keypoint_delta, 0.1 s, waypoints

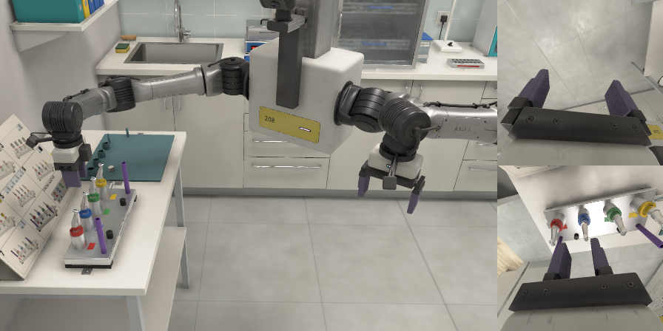R -436 648 978, -1 100 -1, 0 1 100, 35. L 299 548 772, 0 100 0, -84 0 54, 94. Base. Camera 851, 1 53 85, 100 -2 0

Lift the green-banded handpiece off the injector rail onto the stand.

R500505553502501501502501501 L500500500500501500500501500 B500500500
